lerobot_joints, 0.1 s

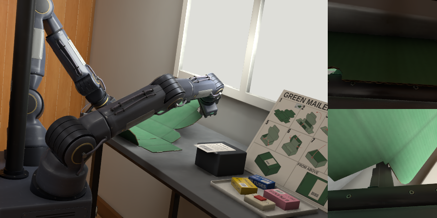R joints -14 70 22 31 -5 48 20, 736 128 93, 40 67 -62, -7 70 71, 0. L joints -20 7 -18 139 -125 21 119, 434 231 18, 71 6 -71, -8 100 0, 80. Torso joints 349. Base. Camera -486 -1507 524, 52 82 -21, 85 -51 13
{"right_j1.pos": -14.4, "right_j2.pos": 70.4, "right_j3.pos": 22.2, "right_j4.pos": 31.3, "right_j5.pos": -5.3, "right_j6.pos": 47.6, "right_j7.pos": 20.3, "right_grip.pos": 0, "left_j1.pos": -20.2, "left_j2.pos": 7.5, "left_j3.pos": -18.4, "left_j4.pos": 138.9, "left_j5.pos": -125.5, "left_j6.pos": 21.4, "left_j7.pos": 119.2, "left_grip.pos": 72, "t1.pos": 349.2, "forward.pos": 0.0, "left.pos": 0.0, "turn_left.pos": 0.0}

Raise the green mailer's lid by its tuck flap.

{"right_j1.pos": -13.3, "right_j2.pos": 63.4, "right_j3.pos": 24.8, "right_j4.pos": 37.5, "right_j5.pos": -2.5, "right_j6.pos": 51.0, "right_j7.pos": 21.6, "right_grip.pos": 0, "left_j1.pos": -20.1, "left_j2.pos": 9.4, "left_j3.pos": -18.6, "left_j4.pos": 138.6, "left_j5.pos": -125.3, "left_j6.pos": 21.8, "left_j7.pos": 119.0, "left_grip.pos": 73, "t1.pos": 348.1, "forward.pos": 0.0, "left.pos": 0.0, "turn_left.pos": 0.0}
